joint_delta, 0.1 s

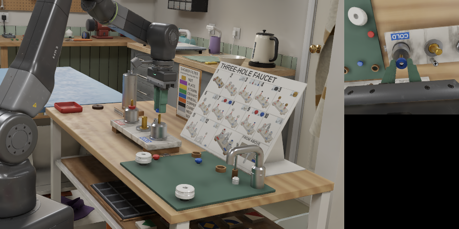R joints 2 35 75 0 70 26, 584 -82 139, 0 0 -100, 46 89 0, 23. Torso joints 391. Base. Camera -631 -896 495, 82 52 -25, 55 -84 6

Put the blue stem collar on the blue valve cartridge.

R500503503500494500478 B500500500
